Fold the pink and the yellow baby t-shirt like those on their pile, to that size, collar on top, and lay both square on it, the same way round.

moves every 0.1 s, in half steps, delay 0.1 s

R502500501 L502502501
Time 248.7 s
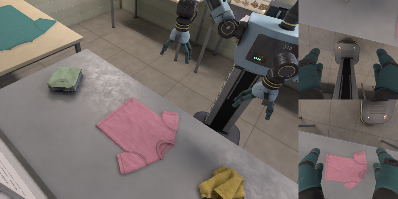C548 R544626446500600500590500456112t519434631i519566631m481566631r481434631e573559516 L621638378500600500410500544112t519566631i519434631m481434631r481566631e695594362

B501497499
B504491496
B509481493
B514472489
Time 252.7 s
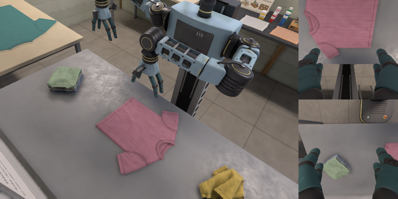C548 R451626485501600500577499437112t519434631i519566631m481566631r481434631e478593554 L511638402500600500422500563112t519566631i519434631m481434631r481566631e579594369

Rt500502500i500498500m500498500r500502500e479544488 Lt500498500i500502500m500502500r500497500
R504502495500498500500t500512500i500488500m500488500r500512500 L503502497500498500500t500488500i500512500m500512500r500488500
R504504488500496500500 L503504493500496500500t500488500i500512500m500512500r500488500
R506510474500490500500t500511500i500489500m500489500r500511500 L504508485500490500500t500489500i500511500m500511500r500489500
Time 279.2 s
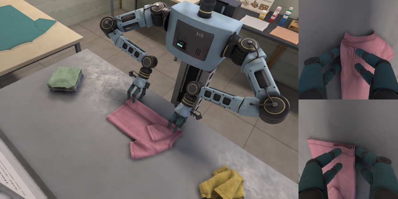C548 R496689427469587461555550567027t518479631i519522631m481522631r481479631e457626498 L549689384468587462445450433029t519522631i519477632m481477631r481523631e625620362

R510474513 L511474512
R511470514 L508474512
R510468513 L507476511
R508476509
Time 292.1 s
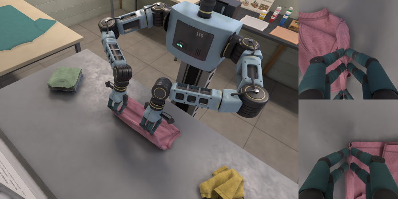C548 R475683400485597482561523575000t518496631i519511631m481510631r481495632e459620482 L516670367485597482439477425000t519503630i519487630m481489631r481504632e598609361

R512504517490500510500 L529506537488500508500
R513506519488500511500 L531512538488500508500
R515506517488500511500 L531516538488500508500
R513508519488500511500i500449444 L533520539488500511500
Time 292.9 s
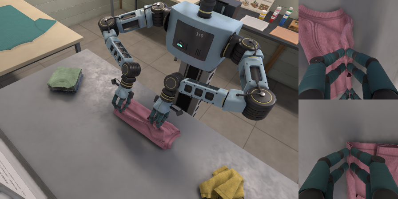C548 R479684405475592470558539572000t518496631i519511631m481510631r481495632e457621488 L525674377476592470442462428000t519502630i519487630m481489631r481504632e605612360

R513510513492498507500 L526530531492502507500
R513512513492500507500 L526532531492500507500e502512501
R511514514492500507500 L524534530492500507500
R511516514493500505500 L524536530493500505500
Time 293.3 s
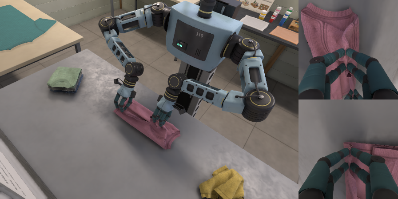C548 R480686407472590466556544570000t518496631i519511631m481510631r481495632e457622490 L528678382473590466443456430000t518502630i519487630m481489631r481504632e606614360

R510516513493500505500 L523536529493500505500
R511514512493500505500 L521534525
R510514510 L518532522495500503500
R508512509 L515524517
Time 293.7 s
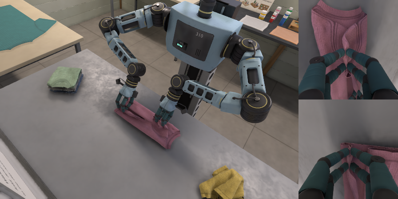C548 R482688408470588463555548568000t518496631i519511631m481510631r481495632e457624491 L531683386470588463444453432000t518502630i519487630m481489631r481504632e606617361

R505508507497500503500 L510518513497500503500
L507512508
hold
R502502501
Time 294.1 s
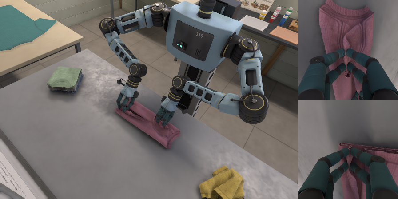C548 R482689409468587461554550568000t518496631i519511631m481510631r481495632e458625492 L533686388469587462445451433000t518502630i519487630m481489631r481504632e606619361

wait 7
L500502500
R500502500 L498502499
R498502499 L497504495497500500500
R497502497 L493504492
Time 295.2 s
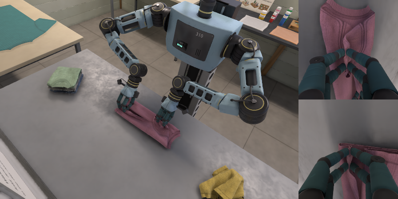C548 R482689409468586461554550567000t518496631i519511631m481510631r481495632e458625492 L533686388469587462445451432000t518502630i519487630m481489631r481504632e606619361

R495500496 L493506489
L492506491499500502500
R498500496 L493506492
L495504493
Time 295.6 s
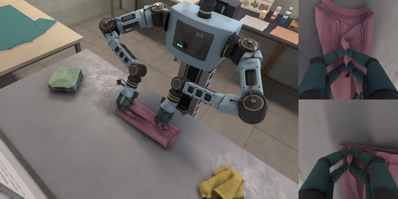C548 R482689409468586461554550567000t518496631i519511631m481510631r481495632e458625492 L532687387469587461445450433000t518502630i519487630m481489631r481504632e605620361

R498502499
hold
hold
hold
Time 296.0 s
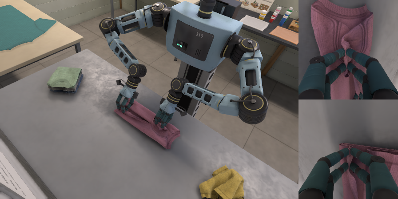C548 R481689408468586461554550567000t518496631i519511631m481510631r481495632e458625492 L531687386469586461445450433000t518502630i519487630m481489631r481504632e605620361

Ri500449445 Li500550448m500551444r500451439
R502500501t500531474i500454458m500454457r500544454 Lt500471476i500545461m500547458r500456454
Rt500509491i500476485m500477485r500520483 Lt500493492i500524486m500524485r500480483
Rt500487499i500505499m500506499r500490498 Lt500515500i500497499m500495498r500511497
Rt500483500i500512500m500513500r500483499 Lt500519501i500490501m500488500r500518499
Rt500483501i500516502m500516501r500482500 Lt500520503i500486503m500485502r500518500
Rt500490501i500512502m500511501r500488501 Lt500510501i500490502m500489502r500513501
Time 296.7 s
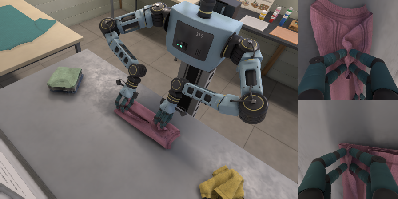C548 R481689408468586461554550567011t518486630i519512629m481513630r481488630e458625492 L531687386469586461445450433010t518514630i519487629m481487629r481512630e606620361

Rt500498501i500504501m500504501r500496501 Lt500502501i500496501m500496501r500504501
Lt500498500
Rr500501500
Rt500501500 Lm500501500r500499500
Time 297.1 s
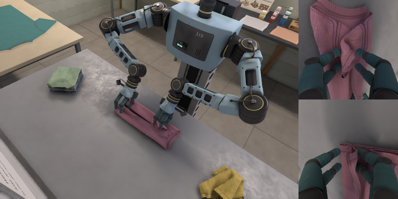C548 R481689408468586461554550567029t518477631i519522631m481522631r481477631e458625492 L531687386469586461445450433029t518523631i519478631m481477631r481523631e606620361

R502500501 L500500503
R502500501498502499500m500501500
R503498503 L500498503
hold
R503498503500500500500e498492499
R503498503 L503498503
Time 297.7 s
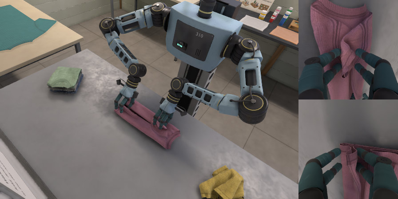C548 R482689408468586461555550567028t518478631i519522631m481522631r481478631e458625492 L531687386469586461445450433028t518522631i519478631m481478631r481522631e605620361

R505496504 L503496503
R505492507501500498500m500499500 L506494505
R507488508 L507488508501500498500
R507482511501500498500 L510484510
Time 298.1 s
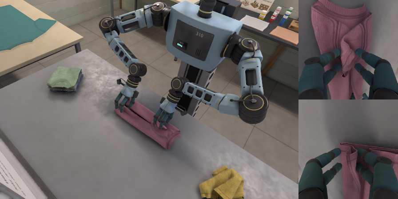C548 R482688409468587461555550567028t518478631i519522631m481523631r481478631e457624492 L531686386469586461445450433028t518522631i519478631m481478631r481522631e605619361

R508478512501500498500 L512478510504500498500
R507474513503500497500 L512474510
R510472513 L514472509504500498500
R510470513504500498500 L514470509503500497500
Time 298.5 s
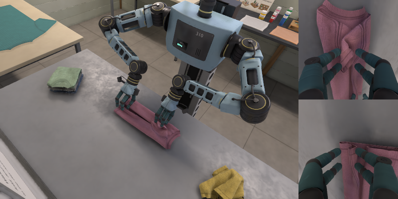C548 R483685410469587462555549567028t518478631i519522631m481522631r481478631e457623493 L533683388469587462445451432028t518522631i519478631m481478631r481522631e606618361

R509466515505500497500 L516468505504500495500
R509462515508500493500 L517462501507500495500
R510454516510500490500 L523458493509500492500
R512448517513500490500 L530452488514500489500
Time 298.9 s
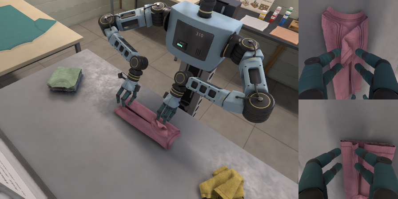C548 R484680412471589464556546568028t518478631i519522631m481522631r481478631e456621494 L535678389471588464444453431028t518522631i519478631m481478631r481522631e608616360

R512442517516500487500 L535448482516500487500
R512440517517500485500 L538446479517500485500e551458495
R510442516517500485500e495466493 L538448479517500485500
R510446516517500485500 L536452478517500485500
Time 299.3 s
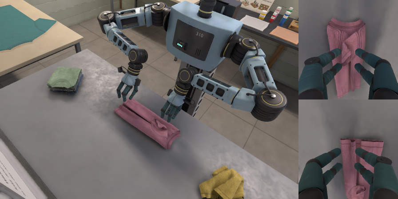C548 R486672415477593471559538571028t518478631i519522631m481522631r481478631e455617494 L540671386476593471442462428028t518522631i519478631m481478631r481522631e615611359

R507456513514500489500 L531460481514500489500
R507468511512500492500 L523470485510500490500
R503480505 L515482491
R502490504
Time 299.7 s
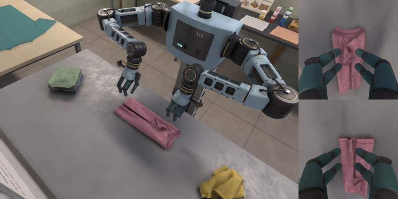C548 R487664417483596478561528574028t518478631i519522631m481522631r481478631e455613493 L545664384482596478439472426028t518522631i519478631m481478631r481522631e622606360

hold
hold
hold
R499502504501502498500t500497500i500503500m500504500r500497500 L497502503501502498500t500503500i500498500m500497500r500502500
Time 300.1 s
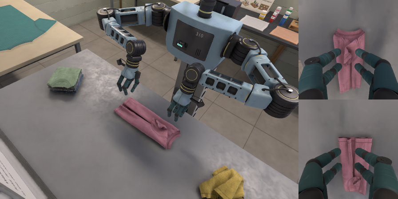C548 R487663418484597480561526575028t518478631i519522631m481522631r481478631e455612493 L546663383483596479439474425028t518522631i519478631m481478631r481522631e623605360

R497502507501504498500t500489500i500511500m500511500r500489500 L492504507501506498500
R490500512501510496500m500511500 L483504512501512496500t500502500
R485500519501516496500 L473506517501518496500
R478498524501524493500 L462506521501524493500
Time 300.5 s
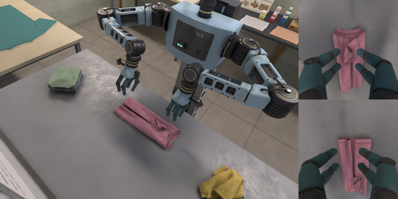C548 R486663418484597481564525573046t518468631i519531631m481531631r481469631e455612494 L544663384484597481436475427032t518525631i519476631m481475631r481524631e621606359

R473500530502528491500 L455508527502530491500
R468498533503534490500 L445510533502536488500
R464500538503538487500 L440512536503540487500
R462498541503540487500 L434512537503544487500
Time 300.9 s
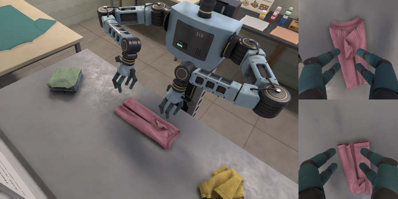C548 R482662423486598484575521563050t518467631i519533631m481533631r481467631e454612498 L537664387486598484424479438033t518525631i519476631m481475631r481524631e613606359

R460498543503542487500 L430512539503546487500
R459498544504544488500 L429514540503548487500
R458498543504544488500 L429514540503548490500
R459498541504544488500 L432514540503546490500
